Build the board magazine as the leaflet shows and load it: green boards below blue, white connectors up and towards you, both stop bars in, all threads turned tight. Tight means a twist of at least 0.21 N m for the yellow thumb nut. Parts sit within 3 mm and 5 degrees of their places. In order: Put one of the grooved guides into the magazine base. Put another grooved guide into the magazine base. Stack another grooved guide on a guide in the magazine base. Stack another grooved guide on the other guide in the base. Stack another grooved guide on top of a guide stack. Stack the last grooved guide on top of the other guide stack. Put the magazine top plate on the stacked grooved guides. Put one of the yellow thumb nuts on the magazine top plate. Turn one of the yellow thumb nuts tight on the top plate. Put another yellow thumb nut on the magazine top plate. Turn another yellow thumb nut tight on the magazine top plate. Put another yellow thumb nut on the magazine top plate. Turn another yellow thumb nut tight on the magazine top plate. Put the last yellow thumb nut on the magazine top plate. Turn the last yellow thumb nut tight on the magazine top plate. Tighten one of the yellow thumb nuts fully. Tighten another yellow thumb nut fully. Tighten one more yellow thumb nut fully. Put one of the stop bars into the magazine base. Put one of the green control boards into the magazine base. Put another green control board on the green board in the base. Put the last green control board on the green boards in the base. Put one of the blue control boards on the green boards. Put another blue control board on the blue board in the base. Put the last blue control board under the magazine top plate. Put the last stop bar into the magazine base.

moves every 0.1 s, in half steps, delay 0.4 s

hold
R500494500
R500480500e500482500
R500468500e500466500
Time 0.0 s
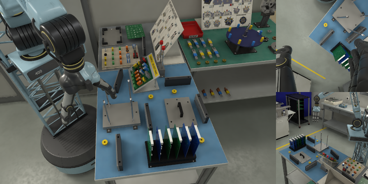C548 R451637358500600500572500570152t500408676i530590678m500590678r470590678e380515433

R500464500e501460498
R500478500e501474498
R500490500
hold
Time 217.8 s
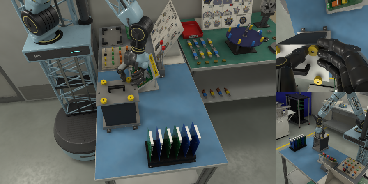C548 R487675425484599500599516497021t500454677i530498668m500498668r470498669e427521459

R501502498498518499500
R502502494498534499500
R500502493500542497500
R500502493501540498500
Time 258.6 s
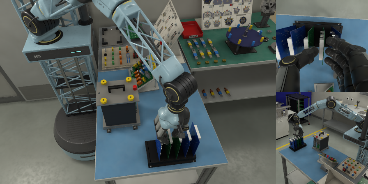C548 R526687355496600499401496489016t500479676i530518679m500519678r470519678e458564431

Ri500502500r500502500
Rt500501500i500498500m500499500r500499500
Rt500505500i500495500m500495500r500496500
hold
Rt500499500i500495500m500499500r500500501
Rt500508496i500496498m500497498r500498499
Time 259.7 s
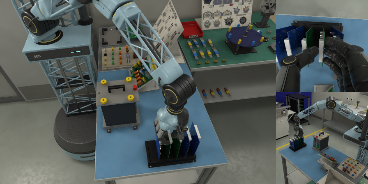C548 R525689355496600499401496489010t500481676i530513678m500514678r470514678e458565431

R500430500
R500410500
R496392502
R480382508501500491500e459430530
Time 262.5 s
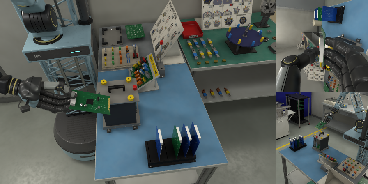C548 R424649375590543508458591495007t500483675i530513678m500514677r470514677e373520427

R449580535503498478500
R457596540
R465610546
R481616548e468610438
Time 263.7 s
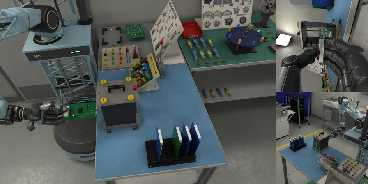C548 R399705399599510511490600499007t500483675i530513678m500514677r470514677e343584378

hold
R506500499501500496500
R512500501502500494500
R516502502502500494500
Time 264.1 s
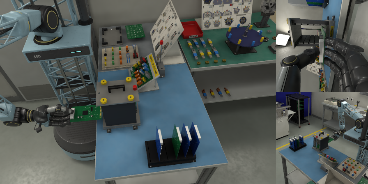C548 R402713402599510511490599499007t500483675i530513678m500514677r470514677e343592375

R519500501501500496500
R519500501501500496500
R519500501t500522490
R518500503
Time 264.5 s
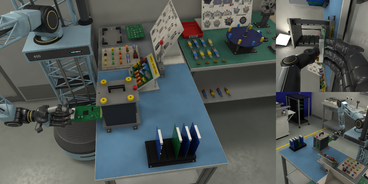C548 R403713402599509511491600499007t500483675i530513678m500514677r470514677e343593375

R518500503
hold
hold
hold
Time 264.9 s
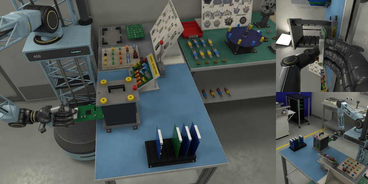C548 R407713402599506511494600500007t500483675i530513678m500514677r470514677e344595374

R520498502
R544500504e529500494
R561500507e540502492
R565500509
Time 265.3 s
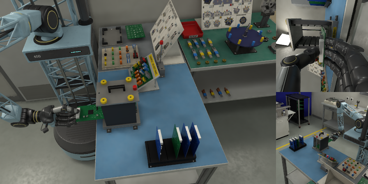C548 R409713403599506511494600500007t500483675i530513678m500514677r470514677e345595374

R567498508
R567500508
R567500508e541502494
R565500509e541500494
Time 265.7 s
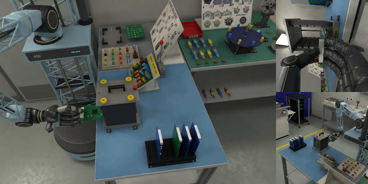C548 R416713403599506511494600500007t500483675i530513678m500514677r470514677e350596373

R559500507e540502496
R548500505
R528498502
R510498503
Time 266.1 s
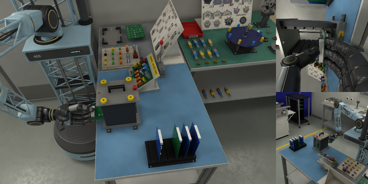C548 R430713405599506511494600500007t500483675i530513678m500514677r470514677e357596372

hold
hold
hold
Rt500516493i500491496m500491497r500490496
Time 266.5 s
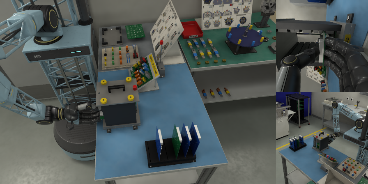C548 R440713406599506511494600500007t500483675i530513678m500514677r470514677e363597371

Rt500506498i500497499m500497499r500497499
Rt500499500i500501500m500501500r500501500
hold
Rt500499500i500501500m500501500r500501500
hold
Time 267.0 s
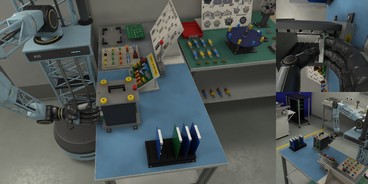C548 R440713406599506511494600500007t500483675i530513678m500514677r470514677e363597371

Rt500498500i500503500m500503500r500503500
Rt500496499i500504499m500504499r500504499
hold
Rt500498500i500504500m500503500r500503500
R496500499t500499501r500502501
R478500497t500499501m500502501
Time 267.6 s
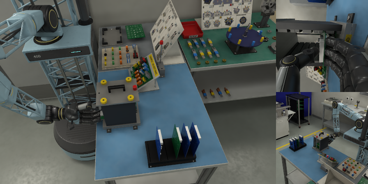C548 R440713406599506511494600500013t500480676i530517678m500517678r470517678e363597371

R462496495
R465480497499500502500t500499500
R483464500
R508468503
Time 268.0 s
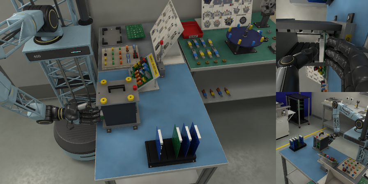C548 R440713406599506511494600500020t500477675i530521678m500520677r470521678e363597371

R522484503
R529496504500500500500
R530500502e526500498
R525500503
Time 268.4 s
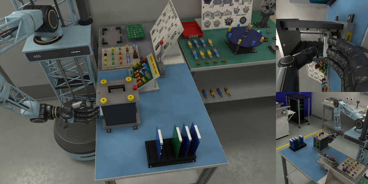C548 R434709405599507511493600499021t500476676i530521678m500521678r470521678e359592373

R519500501
hold
hold
hold
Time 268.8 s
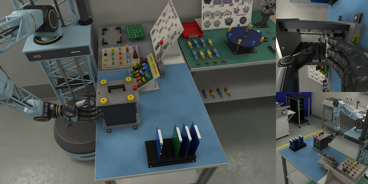C548 R440708406599507511493600499021t500476676i530521678m500521678r470521678e362590373

R472500498t500501500i500499500m500499500r500499500
R446496489i500501500m500500501r500500501
R434480465500500507500t500506498i500498499m500497499r500497499
R442462440498500513500t500501500i500499500m500499500r500499500e492414531
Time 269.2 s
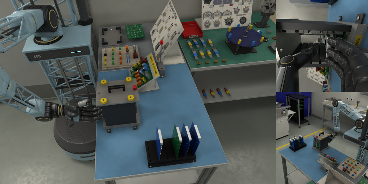C548 R442707406599507511493600499021t500476676i530521678m500521678r470521678e364590373

R473452427498500520500t500502499m500498499r500498499
R506450426497498525500t500507498i500496499m500495499r500495499
R529452425498498530500t500500501i500499500m500499500r500499500
R549452424495500535500t500502500i500499500m500499500r500499500
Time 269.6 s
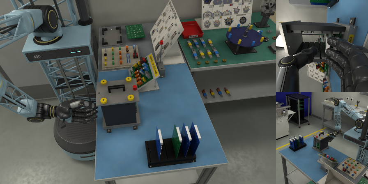C548 R432705402599510510490599499018t500479675i530521677m500520678r470520678e359587375

R566454424495502538500t500497502m500502501r500502501
R587456429496500541500t500498501i500500501e600396588
R602458432494500543500
R609462440494502543500e586424586
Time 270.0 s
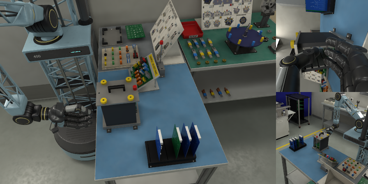C548 R433696386595528511472596498012t500482675i530518677m500517677r470517677e366563385

R609466447493502541500
R603472455494502540500
R598476462493500537500
R596478468495500535500
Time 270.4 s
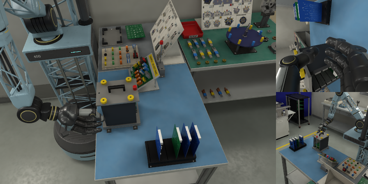C548 R451687371583554510446584494015t500480676i530519678m500519678r470519678e385543401

R593480473494502533500e561492538
R592482477495502531500e549500527
R589484477495500531500e554508521
R591484479495500531500e567514523
